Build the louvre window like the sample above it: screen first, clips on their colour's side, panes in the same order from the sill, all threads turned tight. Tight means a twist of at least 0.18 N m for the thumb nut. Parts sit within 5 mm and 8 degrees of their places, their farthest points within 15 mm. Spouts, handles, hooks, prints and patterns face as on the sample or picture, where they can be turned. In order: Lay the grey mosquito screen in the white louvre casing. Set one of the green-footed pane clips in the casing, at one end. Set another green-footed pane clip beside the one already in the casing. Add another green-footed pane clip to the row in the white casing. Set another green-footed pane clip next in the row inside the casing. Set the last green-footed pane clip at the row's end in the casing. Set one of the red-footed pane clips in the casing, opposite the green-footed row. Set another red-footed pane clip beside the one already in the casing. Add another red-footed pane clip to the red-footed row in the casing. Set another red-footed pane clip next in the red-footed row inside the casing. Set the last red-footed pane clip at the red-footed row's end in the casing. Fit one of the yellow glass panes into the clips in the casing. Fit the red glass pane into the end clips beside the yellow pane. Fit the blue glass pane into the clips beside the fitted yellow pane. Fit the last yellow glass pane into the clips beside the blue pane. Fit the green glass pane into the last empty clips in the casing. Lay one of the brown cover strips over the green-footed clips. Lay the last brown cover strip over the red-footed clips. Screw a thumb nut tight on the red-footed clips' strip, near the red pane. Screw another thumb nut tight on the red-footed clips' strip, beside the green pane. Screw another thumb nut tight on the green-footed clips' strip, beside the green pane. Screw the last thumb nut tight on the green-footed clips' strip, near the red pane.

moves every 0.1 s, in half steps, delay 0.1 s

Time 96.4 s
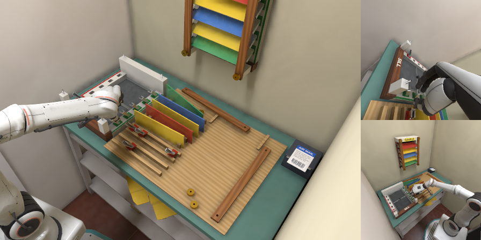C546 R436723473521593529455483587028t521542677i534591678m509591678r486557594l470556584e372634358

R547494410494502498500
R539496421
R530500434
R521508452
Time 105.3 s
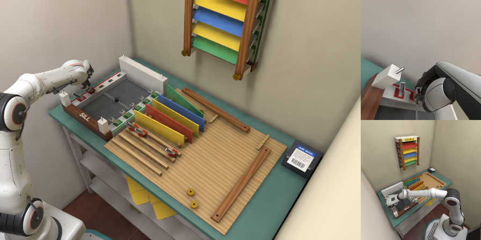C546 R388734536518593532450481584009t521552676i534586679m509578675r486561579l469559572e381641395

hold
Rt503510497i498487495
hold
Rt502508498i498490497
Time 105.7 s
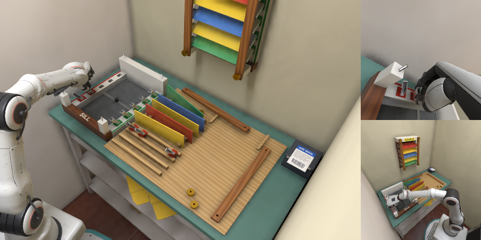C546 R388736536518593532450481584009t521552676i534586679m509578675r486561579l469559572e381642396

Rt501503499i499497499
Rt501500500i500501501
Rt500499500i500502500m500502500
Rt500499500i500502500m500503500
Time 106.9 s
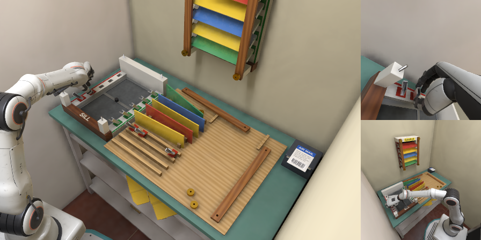C546 R388736536518593532450481584026t521543676i534591678m509589677r486557587l469556579e381642396

Rr500500503
Rr500501502
R500494497r500501502l500500501
R500476497r500501502
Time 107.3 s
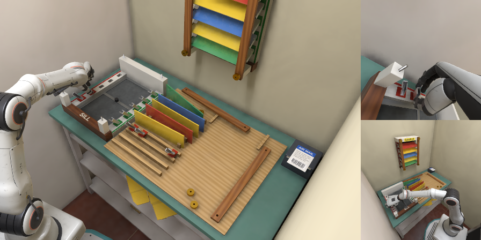C546 R388736536518593532450481584026t521543676i534590678m509590678r486556592l470555584e381642396

R502458494
R518452481
R536458465t500499500m500501500
R554466446
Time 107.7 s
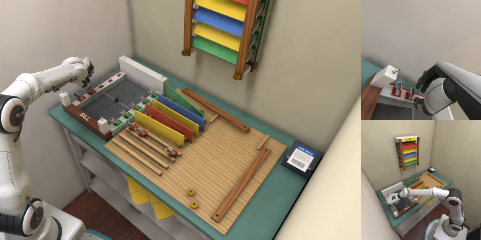C546 R390728533518593532450481584026t521543676i534590678m509590678r486557594l469555585e381640392

R568474432498502499500
R575480424
R576486422496502499500
R579488422
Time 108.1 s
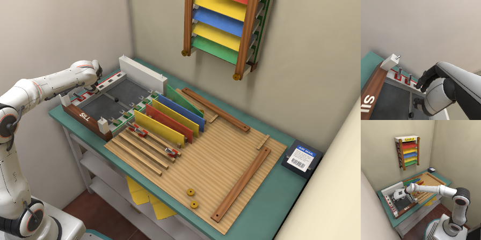C546 R405723519519593532450481585027t521542676i534590678m509591678r486557594l469555585e382637381

R577490424
R577492424496500499500
R577494424494502498500
R575496424
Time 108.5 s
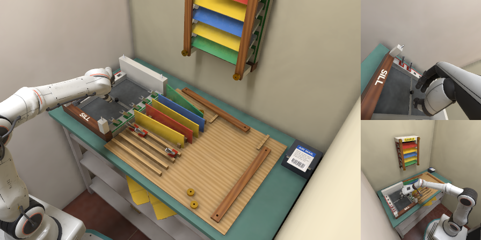C546 R422721503520593531450482585027t521542676i534590678m509591678r486557594l469555585e381635372

R576494422496502499500
R577498424
R579498422496502499500
R577500424494502498500
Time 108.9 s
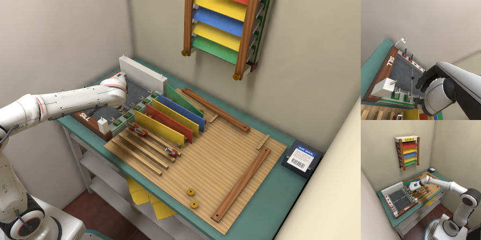C546 R439720486520593530451483586027t521542676i534590678m509591678r486557594l469555585e381635368

R576502425
R566506438
R553510448
R537518463
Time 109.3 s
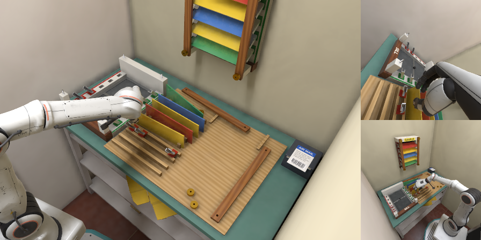C546 R456721470521594528452485586027t521542676i534590678m509591678r486557594l469555585e384635367

R525524476496502499500
R509524489
R501520496
hold
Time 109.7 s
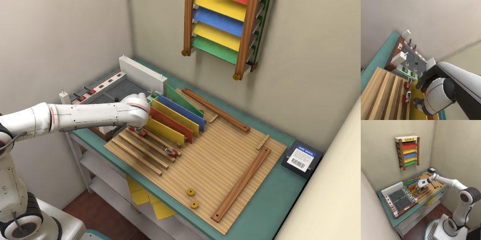C546 R459726467522594527452486587027t521542676i534590678m509591678r486557594l469555585e386635368

R500502500
hold
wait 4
R497500500
hold
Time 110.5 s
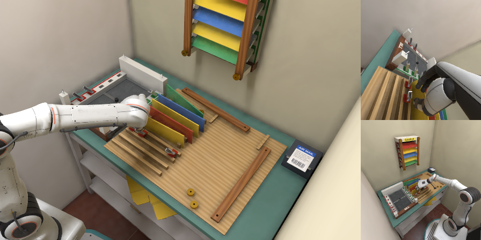C546 R459727467522594526452487587027t521542676i534590678m509591678r486557594l469555585e386635368

hold
hold
R501512498500498500500
R501528498
R501536498
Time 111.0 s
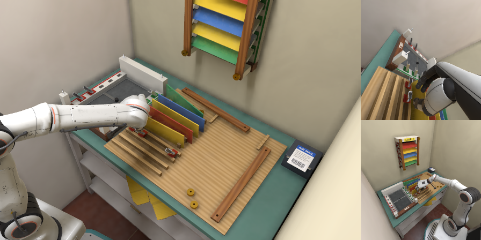C546 R459729467522594526452487586027t521542676i534590678m509591678r486557594l469555585e387635369

R500532497
R498526499
R498518499
R498510499
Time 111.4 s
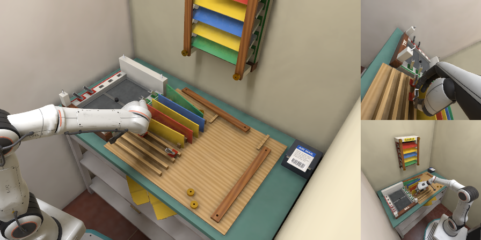C546 R459735467521594527452487586027t521542676i534590678m509591678r486557594l469555585e389636370

hold
hold
Rt500502500i500498500m500497500
Rt500508500i500493500m500492500
Rt501502500i500498500m500499500
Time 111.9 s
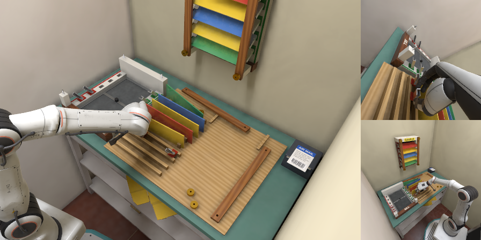C546 R459736467522594526452487586025t521543676i534589678m509589678r486557594l469555585e389636371

Rt501505499i499498500m500498499r500500499l501500499
Rt501510497i499496498m500496498r500500496l501501496
Rt501515496i499493498m499492498
Ri499493498r500500496l501501496
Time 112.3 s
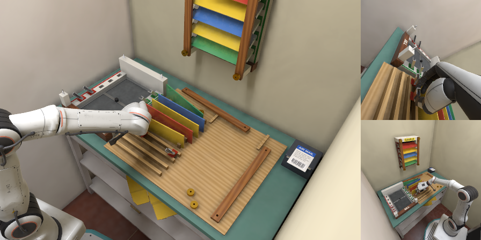C546 R459736467522594526452487586014t521550675i534586678m509584676r486557591l470556582e389636371

Rt502510497i499492498r500500496l501501496
Ri498490498r500500496
Rr500501496l500501497
Rt502509498m500499500r499501496l500501497
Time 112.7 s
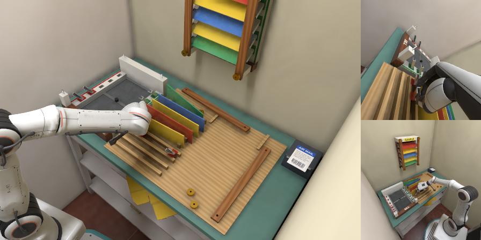C546 R459736467521594527452487586010t521552675i534587678m508579676r486557586l470557577e389636370

R501496498
R501478498t503511498i498490497r499501496l500501497
R500458500t503511497i498489496m500498499l500501497
R495440506
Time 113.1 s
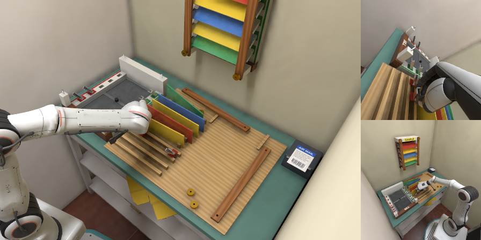C546 R459733467521594527452487586009t520552676i534587679m508578675r486558582l469558574e388636370

R487432516t503512497i498488497r500502499
R474426533
R458428551502498501500
R450438565i498487496r500502499
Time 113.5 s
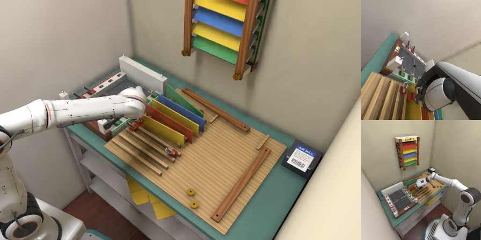C546 R455718473521594527451487586008t520552676i534587679m508577675r486560580l469559573e384635368

R445452571
R439462579504498501500
R436470582
R437480581
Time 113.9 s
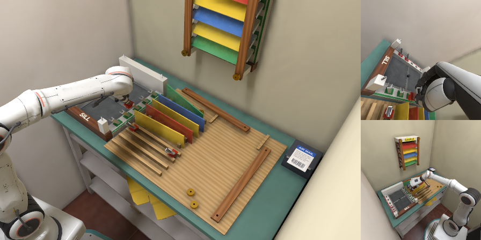C546 R442708489520594527451486586008t520552676i534587679m508577675r486561580l469559572e382635369

R436486582504498501500
R435494584t504511496
R436502582504498501500
R435510584
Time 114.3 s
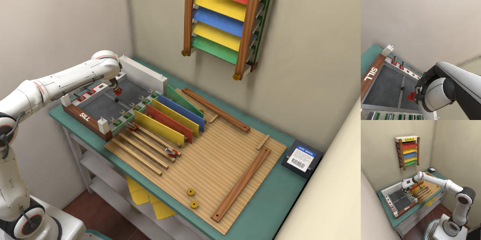C546 R427706508520594528450485585008t521552676i534587679m508577675r486561580l469559572e384636375

R437516581504498501500
R437522581506498502500
R437526581
R440534577
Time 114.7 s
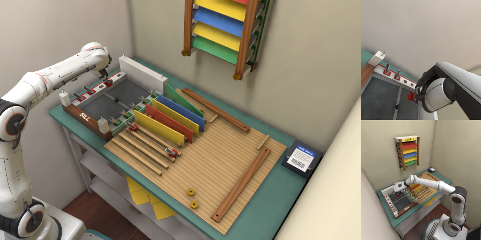C546 R413710526519594529449484585008t521552676i534587679m508577675r486561580l469559572e385638385

R442540574506498499500
R449544567
R455548559
R469548542504500501500
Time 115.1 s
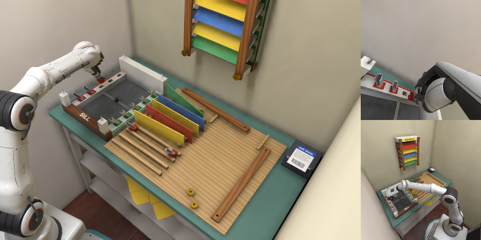C546 R401719542519594530449483584008t521552676i534587679m508577675r486561580l469559572e385643398

R481544523
R495532506
R500522500
R503510497t505511497i498487495
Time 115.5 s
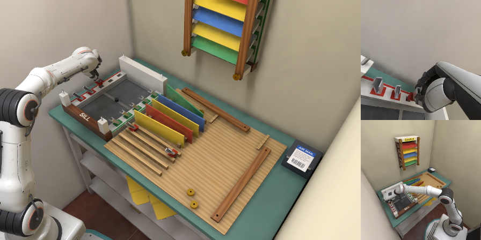C546 R397728547518593531449482584008t521552676i534587679m508577675r486561580l469559572e385646404

R503502497502500501500
hold
R501498498
hold
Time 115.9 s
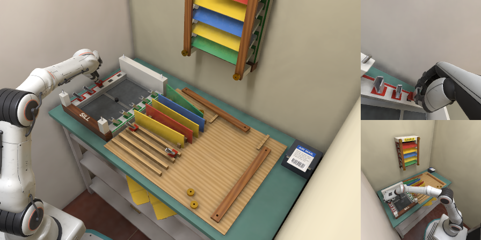C546 R397728547518593532449481584009t522551676i534586678m508577675r486561580l469559572e385646404

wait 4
R501496496
hold
hold
R501498498
hold
R501498498
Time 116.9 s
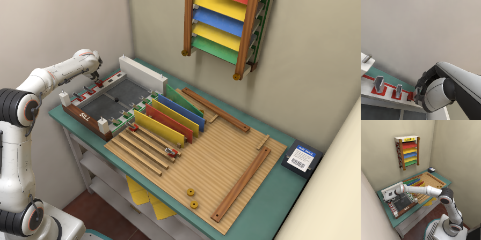C546 R397728547518593532449481584009t522551676i534586678m508577675r486561580l469559572e385646404

R502504501498500499500
R505510504497502497500
R503510505
R502506504
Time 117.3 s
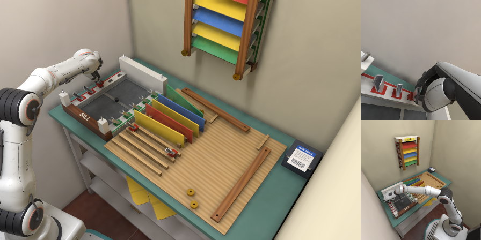C546 R398731548519593530449483585009t522551676i534586678m508577675r486561580l469559572e385647406

R503502503
R502502501
R501508498
R499512494
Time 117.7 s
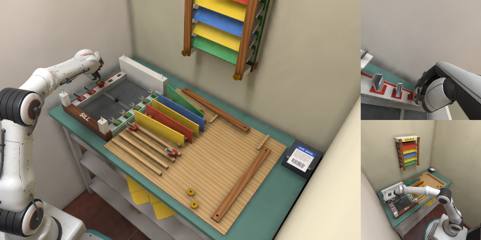C546 R398732549519593530449483585009t522551676i534586678m508577675r486561580l469559572e385648407

R499518494
R500518497
R501514498
hold
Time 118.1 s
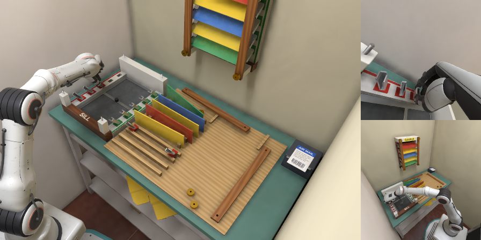C546 R398736549519593530449483585009t522551676i534586678m508577675r486561580l469559572e385648407

hold
R500498497
Rt503509497i498490497
Rt501503499i499497499
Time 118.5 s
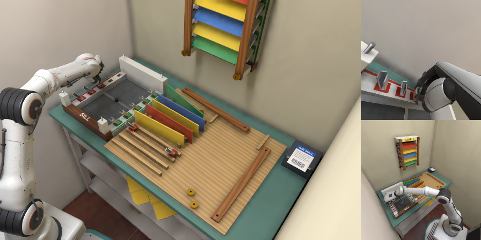C546 R398736549519593530449483585009t522551676i534586678m508577675r486561580l469559572e385648408

Rt500499500i500501500m500501500
Rt500499500i500501500m500502500
Rt500498500i500502500m500503500
Rt500498500i500502500m500503500
Rt500494500i500505500m500506501r500499502l500499502
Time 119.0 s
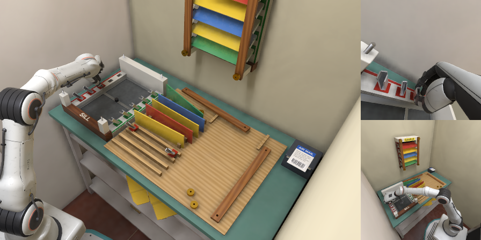C546 R398736549519593530449483585014t522549676i534589679m508579675r486561580l469559572e385648408

Ri500503499m500508502r500500505l501497504
Ri500500499m501508502r500499506l501498507
Rm501505502r500495506l501499505
Rm501503501r500496506l500499503
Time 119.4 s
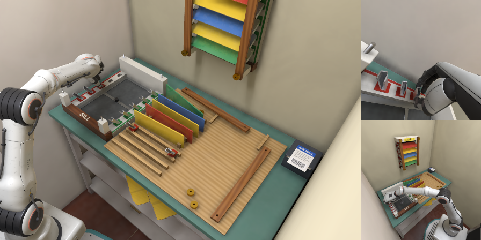C546 R398736549519593530449483585025t521544676i534591678m509588677r486560585l470556578e385648408

Rr500498506l500500502
Ri499500500r500501505l500500502
Rr500500503l501500502
Rt500499500r500500502l501500502
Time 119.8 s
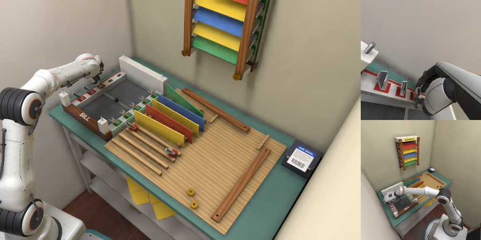C546 R398736549519593530449483585026t521543676i534590678m509590677r486557592l469556581e385648408

R501494498l501500503
R501478498
R501458496
R505446491
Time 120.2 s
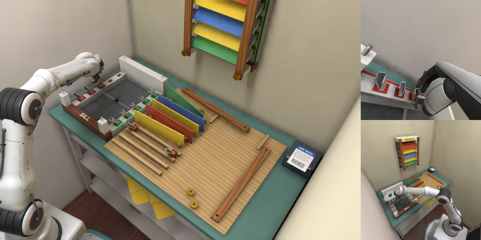C546 R398733549519593530449483585027t521543676i533590678m509590677r486557594l470556584e385648407

R511446483m500501500
R525456463498502499500
R538470441
R550484425
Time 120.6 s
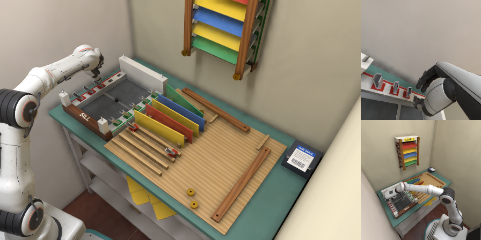C546 R401723543520593530450484585027t521543676i533590678m509591677r486557594l470556584e385645402

R555494416499502502500
R558502413497504500500
R559504411
R557504410497502500500
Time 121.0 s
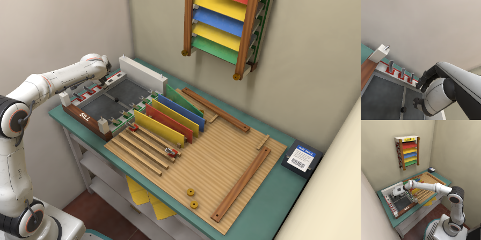C546 R415722523521593530451483586027t521543676i533590678m509591677r486557594l470556584e385638386

R560502410496502499500
R558500413496502499500
R559500411496502499500
R559500411496504499500
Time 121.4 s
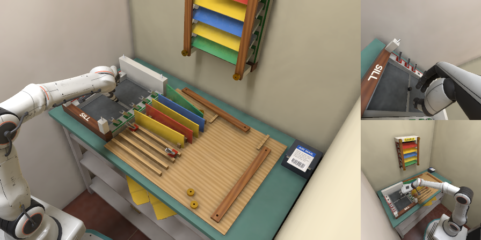C546 R428722504521593529452484586027t521543676i533590678m509591677r486557594l470556584e384636375

R559498411
R558496413
R556494414494502501500
R546498427
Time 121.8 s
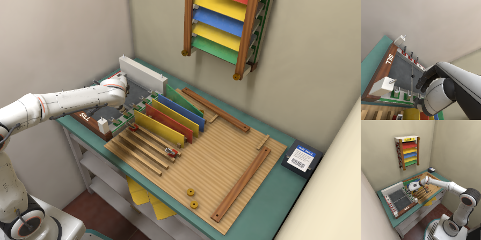C546 R441722485522594528454485587027t521543676i533590678m509591677r486557594l470556584e381635367

R538502443496502499500
R526512462
R516520477
R507522488
